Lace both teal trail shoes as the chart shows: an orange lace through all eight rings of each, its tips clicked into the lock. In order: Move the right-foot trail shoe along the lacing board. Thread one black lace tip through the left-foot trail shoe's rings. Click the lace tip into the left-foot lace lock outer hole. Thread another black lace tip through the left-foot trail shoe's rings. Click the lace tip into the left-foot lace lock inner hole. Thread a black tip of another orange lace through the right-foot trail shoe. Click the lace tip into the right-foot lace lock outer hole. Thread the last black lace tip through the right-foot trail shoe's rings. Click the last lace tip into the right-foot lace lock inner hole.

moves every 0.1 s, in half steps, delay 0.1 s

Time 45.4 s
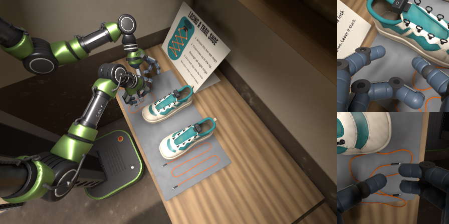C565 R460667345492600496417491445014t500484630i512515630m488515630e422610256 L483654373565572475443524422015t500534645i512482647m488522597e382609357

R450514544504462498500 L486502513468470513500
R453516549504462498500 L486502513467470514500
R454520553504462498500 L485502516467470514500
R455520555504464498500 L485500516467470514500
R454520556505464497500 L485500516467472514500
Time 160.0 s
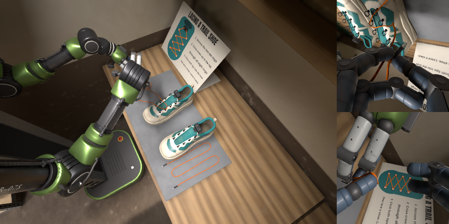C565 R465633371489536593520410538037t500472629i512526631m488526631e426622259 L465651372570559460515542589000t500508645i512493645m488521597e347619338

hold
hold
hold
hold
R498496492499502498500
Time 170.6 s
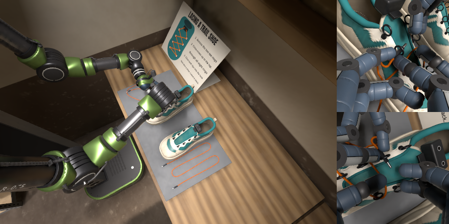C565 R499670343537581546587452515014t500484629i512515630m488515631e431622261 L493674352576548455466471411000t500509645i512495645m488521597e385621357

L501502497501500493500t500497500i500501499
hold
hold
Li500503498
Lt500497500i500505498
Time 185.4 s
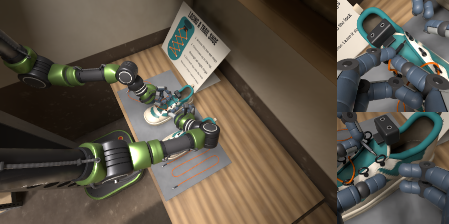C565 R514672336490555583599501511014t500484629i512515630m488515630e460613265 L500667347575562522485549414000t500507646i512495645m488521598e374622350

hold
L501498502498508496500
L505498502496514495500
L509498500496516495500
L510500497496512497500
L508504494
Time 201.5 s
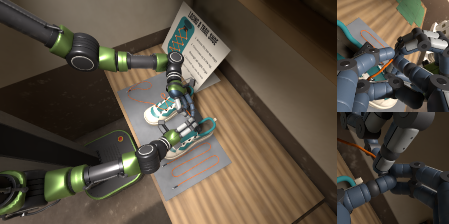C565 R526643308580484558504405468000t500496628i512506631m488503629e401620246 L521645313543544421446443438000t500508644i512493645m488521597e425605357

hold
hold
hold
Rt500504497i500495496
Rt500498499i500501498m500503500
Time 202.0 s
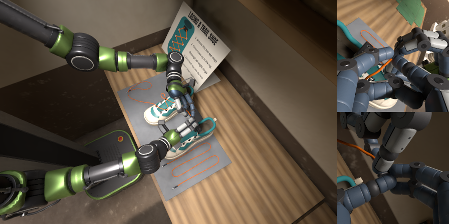C565 R526643308580484558504405468000t500496628i512505631m488503629e401620246 L521645313543544421446443438000t500507646i512493645m488521597e424605357

Rt500491501i500507499m500510501
Rt500488502i500510500m500511501
Rt500489503i500509501m500510502
Rt500495501i500505501
hold
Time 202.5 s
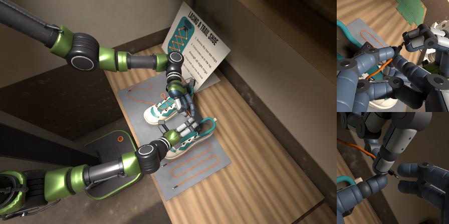C565 R526643308580484558504405468013t500484630i512515630m488514630e401620246 L521645313543544421446443438000t500507646i512493645m488521597e425605357

Rm500501500
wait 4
R496498497
R491498491
R487498486
R485496483
R486496480
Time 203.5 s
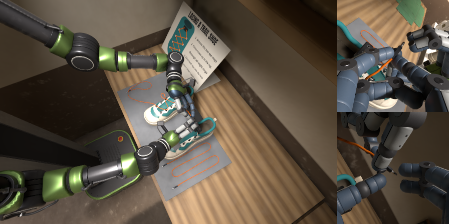C565 R525643306580484558504405468015t500484629i512515631m488515631e399620246 L521645313543544421446443438000t500507646i512493645m488521597e425605357

R487494477
R490494480
hold
hold
hold
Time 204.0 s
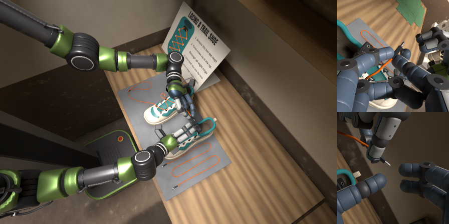C565 R524642303580484558504405468015t500484629i512515631m488515631e397619247 L521645313543544421446443438000t500507646i512493645m488521597e425605357

R493504503500496504500 L498502505513502489500
R488508508500492509500 L498508510524504482500
R486510511502488513500 L500512513534506475500
R486512513502488514500 L500516513537508476500
R486512513502486514500 L500516513537508476500
R486512513502486514500 L500514513537508476500
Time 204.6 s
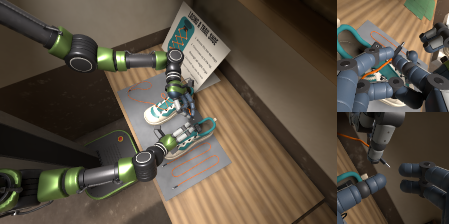C565 R522645305577489563513406468015t500484629i512515631m488515631e398619248 L521648316547552429437464432000t500507646i512493645m488521597e422606357

R485512514502486514500 L501514515539508475500
R485512514502488514500 L502514514539510475500
R484512512501488515500 L500514513538510477500
R486512511500488513500 L500514513539512479500
R486512511500486513500 L500514513539512479500
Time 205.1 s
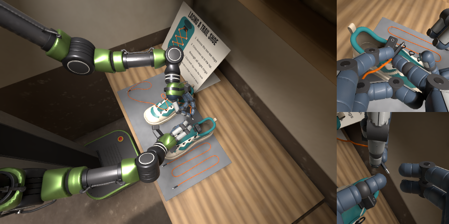C565 R519648308572497570527409468015t500484629i512515631m488515631e399620249 L522651319553561441428495430000t500507646i512493645m488521597e420608355

R486512513502486513500 L502514514539512479500
R486510513502486514500 L502514513539512479500
R486512513502488514500 L500512513539514479500
R486512513501488515500 L498510514540514481500
R486512513500488513500 L497506517540514481500
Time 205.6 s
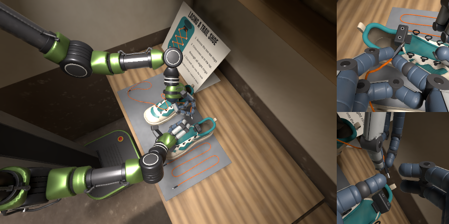C565 R516651311565503576539413470015t500484629i512515631m488515631e403621249 L523655322558568455424526441000t500507646i512493645m488521597e417610353

R486510513500486513500 L496504515540514481500
R486510511502486513500 L494502516540514481500
R486510511502486514500 L495500518539514479500
R487510511501486515500 L493496519540514481500
R488510512500486513500 L493492519540514481500
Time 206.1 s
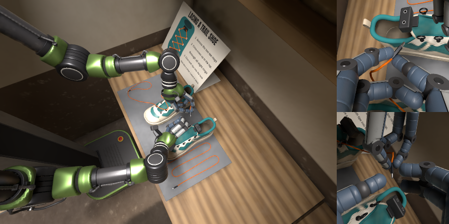C565 R513653313557508582550418474015t500484629i512515631m488515631e407621250 L523656326564570468424552460000t500507646i512493645m488521597e414612350

R488510512500486513500 L490492520538514482500
R488512512500488513500 L490490520538514482500
R488510512500488513500 L490488520541514483500
R488510512500486513500 L490488520541514485500
R487510511500486513500 L490488520542514486500
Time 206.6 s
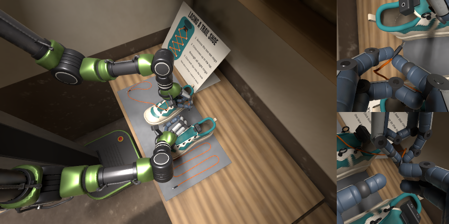C565 R511656316548513587559423478015t500484629i512515631m488515631e410622251 L522654330570569480428568483000t500507646i512493645m488521597e409614348

R489510510500486513500 L490488520540514487500
R489510510500486513500 L490488520541514489500
R488510512500486513500 L490488520542514491500
R490508511500486513500 L488488521543514493500
R487510511500486513500 L487490519543514493500
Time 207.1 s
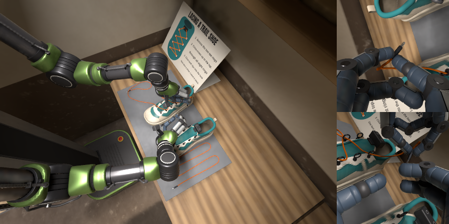C565 R509658318538517591569429485015t500484629i512515631m488515631e416622252 L520652335574566493435575513000t500507646i512493645m488521597e405616346

R489508510500486513500 L489488519544514494500
R489508510500488513500 L491488518545514496500
R490508511500488513500 L489490519544514499500
R490508511500488513500 L488492517544512499500
R490508511500486513500 L487494519542512500500
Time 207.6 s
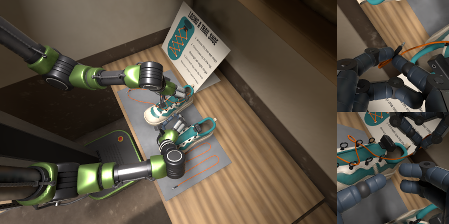C565 R507661321526521594577437493015t500484629i512515631m488515631e423622253 L518650340577564507441566546000t500507646i512493645m488521597e402617344

R491508509500486513500 L484496523536510501500
R491508509498486514500 L482500531527508500500
R491508509498486514500 L476504538
R491508509498488514500 L473510542
R491508509500488513500 L477516535
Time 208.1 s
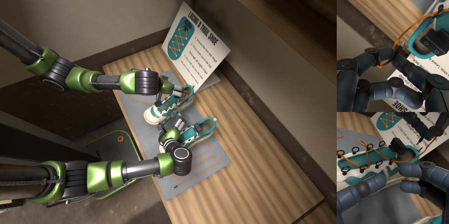C565 R505663322515523596583445500015t500484629i512515631m488515631e428622254 L515650345577562515444555562000t500507646i512493645m488521597e399618344

R491506509500488513500 L483518524
R493504508 L491514513
hold
R496500502499498503500
hold
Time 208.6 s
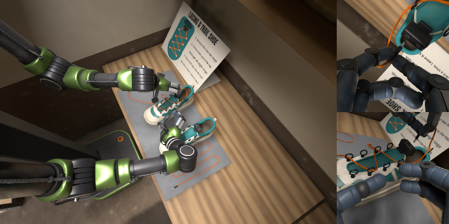C565 R504664324507524597587452506015t500484629i512515631m488515631e433622255 L513653350577562515444554562000t500507646i512493645m488521597e395619346

hold
L496500497t500501499i500504499
L496504497499500498500t500501498i500506497
L496506497t500501497i500509496
L496508497498500496500t500499497i500510495
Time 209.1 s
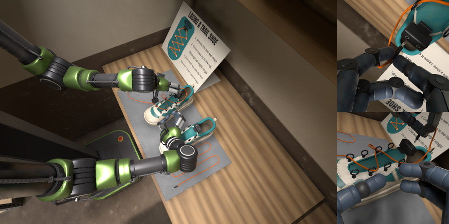C565 R504664324506525597588453507015t500484629i512515631m488515631e433622255 L512653350577562515444555562000t500509645i512494645m488521597e395619346

Lt500497497i500510495
Lt500493498
hold
hold
hold
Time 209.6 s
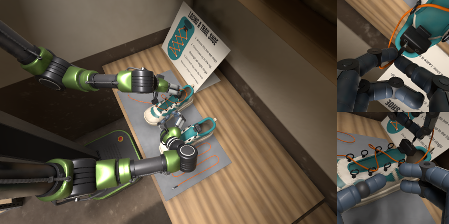C565 R504664324506525597588453507015t500484629i512515631m488515631e433622255 L512654349578561515445556562000t500510644i512497644m488521597e394619346

Lt500496500i500501499
Lt500492500i500502498
Lt500489499i500504497
Lt500488497i500508495
Lt500489496i500513494
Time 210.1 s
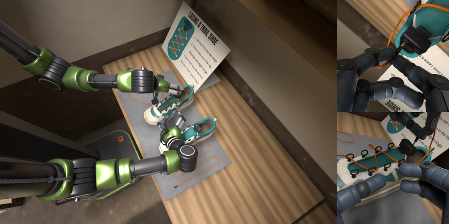C565 R504664324506525597588453507015t500484629i512515631m488515631e433622255 L512654349578561515445556562000t500507646i512493645m488521597e394619346

Lt500491494i500514493
hold
hold
hold
hold
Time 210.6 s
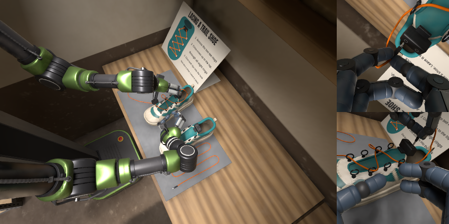C565 R504664324506525597588453507015t500484629i512515631m488515631e433622255 L512654349578561515445556562000t500505644i512493644m488521598e394619346

L498500501
L498502501
L498504501
L496504502
L496504500
L496506500
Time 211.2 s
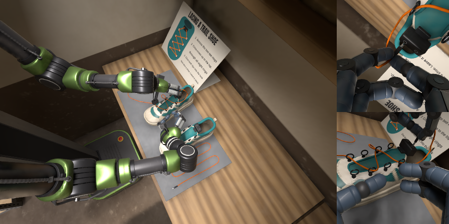C565 R504664324506525597588453507015t500484629i512515631m488515631e433622255 L512655349578561515445556562000t500505644i512493644m488521598e394619346

L497506499
L498506501
hold
hold
hold
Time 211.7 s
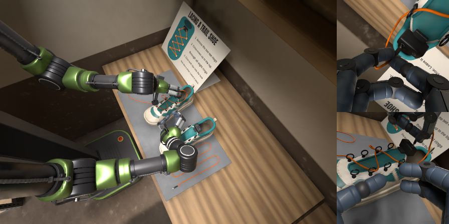C565 R504664324506525597588453507015t500484629i512515631m488515631e433622255 L512656349578560515445556562000t500504644i512493644m488521598e394619346

hold
hold
hold
hold
hold
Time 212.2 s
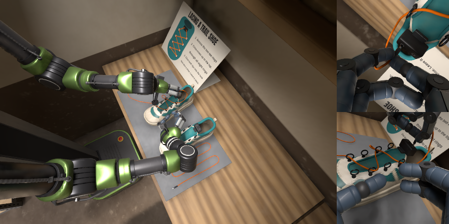C565 R504664324506525597588453507015t500484629i512515631m488515631e433622255 L512656349578561515445556562000t500504643i512493644m488521598e394619346

hold
hold
hold
hold
hold
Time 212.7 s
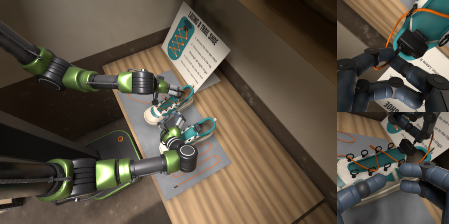C565 R504664324506525597588453507015t500484629i512515631m488515631e433622255 L512656349578561515445556562000t500504643i512494643m488521598e394619346

hold
hold
hold
hold
hold
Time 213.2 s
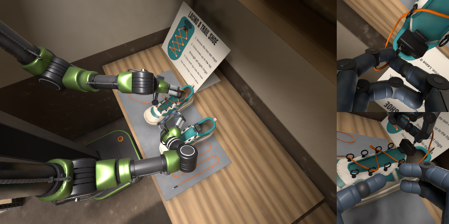C565 R504664324506525597588453507015t500484629i512515631m488515631e433622255 L512656349578561515445556562000t500503643i512495643m488521598e394619346

L498502501
L498504501t500505502i500505500
L498506501t500507502i500507499
L498506501t500508502i500509499
Li500511497
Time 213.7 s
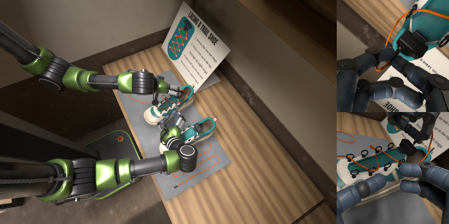C565 R504664324506525597588453507015t500484629i512515631m488515631e433622255 L512657349578561515445556562000t500509645i512496644m488521597e394619346

L497502499t500499499i500510496
Lt500491497i500508495
hold
Lt500492498i500497499
Lt500488496i500497499
